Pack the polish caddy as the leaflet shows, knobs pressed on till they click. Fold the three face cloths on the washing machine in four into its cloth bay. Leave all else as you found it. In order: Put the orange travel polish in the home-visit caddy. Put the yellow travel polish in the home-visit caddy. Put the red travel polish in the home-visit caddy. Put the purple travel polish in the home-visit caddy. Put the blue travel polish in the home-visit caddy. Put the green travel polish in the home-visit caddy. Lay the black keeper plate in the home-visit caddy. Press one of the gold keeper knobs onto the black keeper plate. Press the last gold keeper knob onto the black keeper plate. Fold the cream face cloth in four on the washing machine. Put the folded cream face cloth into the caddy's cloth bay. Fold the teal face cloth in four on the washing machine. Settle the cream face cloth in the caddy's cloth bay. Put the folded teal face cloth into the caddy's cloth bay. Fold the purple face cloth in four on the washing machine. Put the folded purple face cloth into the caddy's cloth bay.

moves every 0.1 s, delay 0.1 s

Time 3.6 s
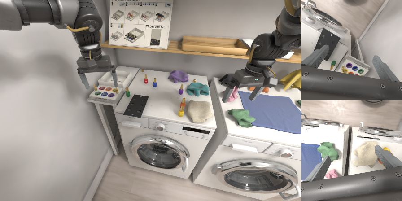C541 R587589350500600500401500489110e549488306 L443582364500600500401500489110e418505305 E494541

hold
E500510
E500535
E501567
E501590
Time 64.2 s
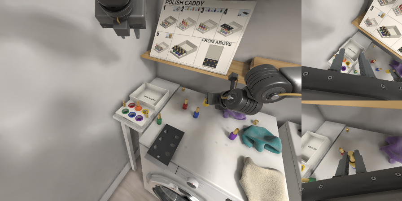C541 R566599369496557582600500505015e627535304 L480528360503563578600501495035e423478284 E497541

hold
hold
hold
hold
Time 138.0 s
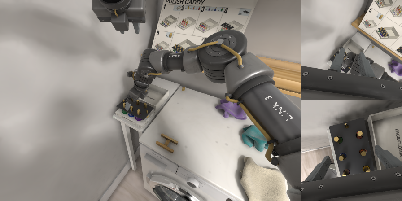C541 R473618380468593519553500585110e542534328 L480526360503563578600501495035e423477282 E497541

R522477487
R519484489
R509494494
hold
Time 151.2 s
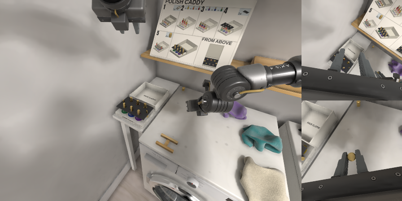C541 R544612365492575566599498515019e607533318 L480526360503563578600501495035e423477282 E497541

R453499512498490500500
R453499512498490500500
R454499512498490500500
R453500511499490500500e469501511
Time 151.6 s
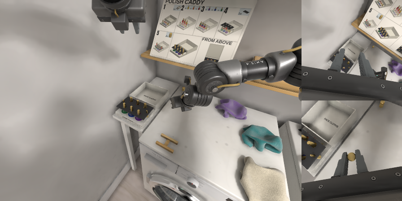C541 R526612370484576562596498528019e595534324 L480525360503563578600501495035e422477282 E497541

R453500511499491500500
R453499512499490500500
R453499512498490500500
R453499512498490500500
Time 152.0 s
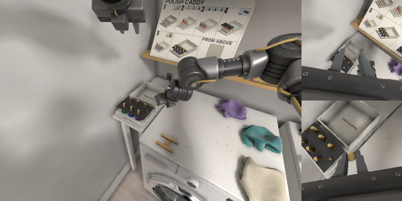C541 R507612375476578558591498541019e583535328 L480526360503563578600501495035e423477282 E497541

R454500511498491499500
R454499511499491500500
R453499511499490500500
R454499511499490500500
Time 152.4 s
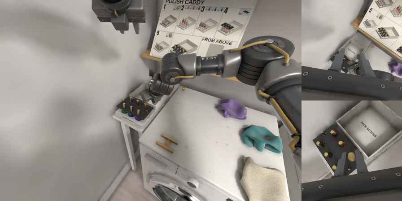C541 R489612379469579552585498552019e569537331 L480526360503563578600501495035e423477282 E497541

R453499511498490500500e460501500
R454499511498491500500e459501498
R453499511499491500500
R456500510499491500500
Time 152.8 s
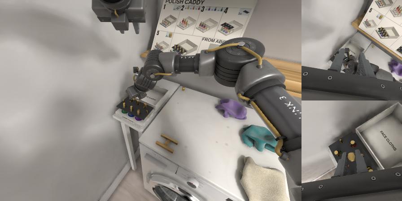C541 R470612383463581546578500563019e553539331 L480526360503563578600501495035e423477282 E497541

R472499507500494500500
R489499503
hold
hold
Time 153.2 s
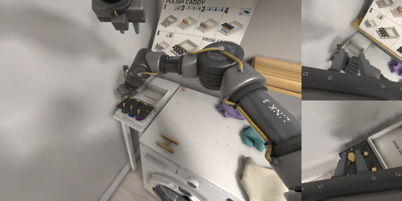C541 R460612386460581543573500568019e542541330 L480526360503563578600501495035e423477282 E497541

hold
hold
R496503503
R493505506
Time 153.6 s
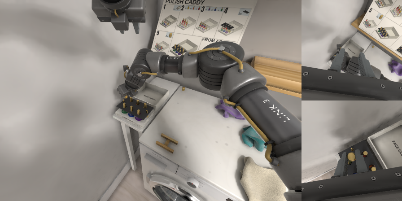C541 R460612386460581543573500568019e542541330 L480526360503563578600501495035e423477282 E497541

R491506509
R491506509
R491506509
R491507508
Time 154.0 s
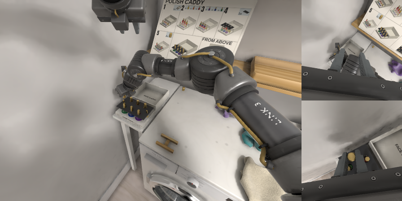C541 R457614389460581543573500568019e537543329 L480526360503563578600501495035e423477282 E497541

R494506505
R498506502500500500500
R501505501
R501505500
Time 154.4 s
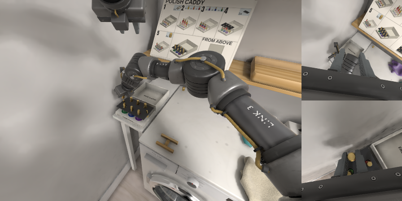C541 R455617391460581542573500568019e533546328 L480526360503563578600501495035e423477282 E497541

R500505500
R500506500
R500506500
R500506500
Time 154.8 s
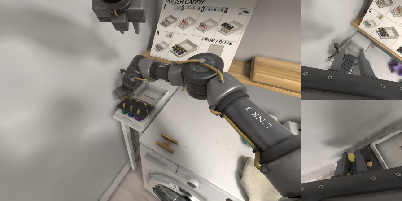C541 R455619391460581542573500568019e533548328 L480526360503563578600501495035e423477282 E497541

hold
hold
hold
R500500499
R501501499
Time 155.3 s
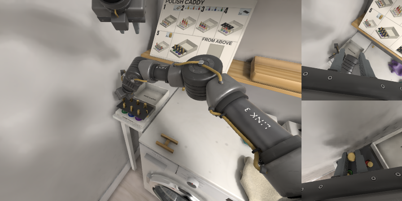C541 R455621391460581542573500568019e532549328 L480526360503563578600501495035e423477282 E497541

hold
R501502500
R500503500
R500503500
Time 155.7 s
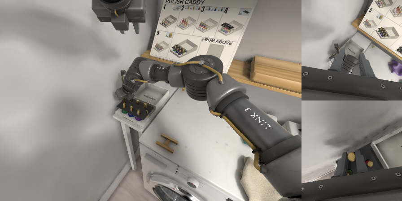C541 R455621391460581542573500568019e533549328 L480526360503563578600501495035e422477282 E497541

R500502500
R500502500
R500503499
R500503499
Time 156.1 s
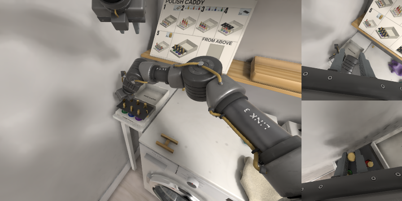C541 R455622391460581542573500568019e533550328 L480526360503563578600501495035e423477282 E497541

R500503500
R500503500
hold
hold
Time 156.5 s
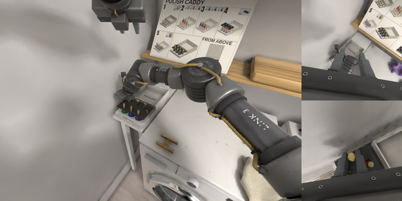C541 R455624391460581542573500568019e533551328 L480526360503563578600501495035e423477282 E497541

hold
R500500500
R500501500
R500502500
R500502500
R500502500
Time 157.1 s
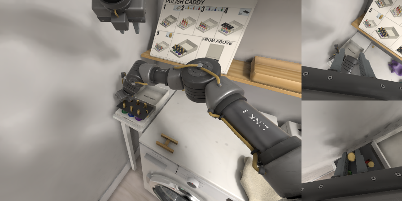C541 R455624391460581542573500568019e532551328 L480526360503563578600501495035e423477282 E497541

R500502500
R500502500
R500502499
R500503499
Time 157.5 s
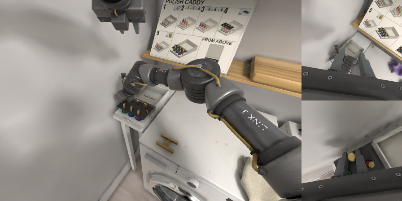C541 R455625391460581543573500568019e532552328 L480525360503563578600501495035e423477282 E497541

hold
R500504500
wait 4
R500505500
R500506500
hold
R500507500
hold
hold
hold
R500508501
R500509501
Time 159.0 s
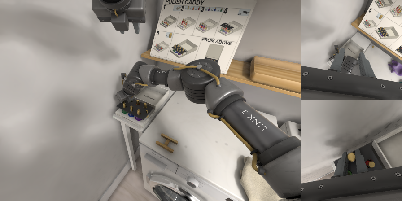C541 R455625391460581543573500568019e532552329 L480525360503563578600501495035e422477282 E497541

hold
R500510501
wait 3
R500511501
R500512501
hold
R500513501
hold
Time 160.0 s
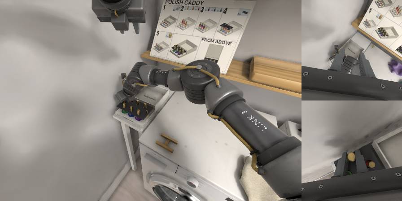C541 R454625392459580544573500568019e532552329 L480525360503562578600501495035e422477283 E497541

hold
hold
R499514501
R499515501
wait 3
R499516501
